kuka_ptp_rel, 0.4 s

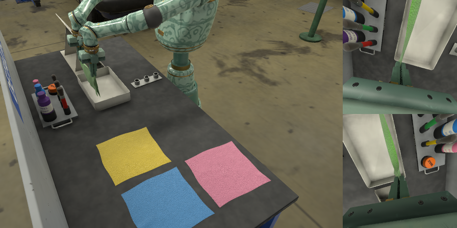R joints 80 9 -97 51 104 -83 -21, 592 -95 198, 14 -1 -99, 99 -1 14, 3. L joints 81 10 -99 50 107 -83 -23, 593 104 197, 13 0 -99, -99 1 -13, 2. Torso joints 482. Base. Camera 864 1245 885, -41 -64 -65, -85 53 0

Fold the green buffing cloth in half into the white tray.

R: PTP_REL {A1 -2.95, A2 -1.63, A3 0.01, A4 -4.13, A5 -3.72, A6 4.54, A7 -3.11}
R: GRIP(5.1)
L: PTP_REL {A1 -3.20, A2 -3.10, A3 0.41, A4 -6.78, A5 -3.00, A6 3.92, A7 -4.33}
L: GRIP(0.0)
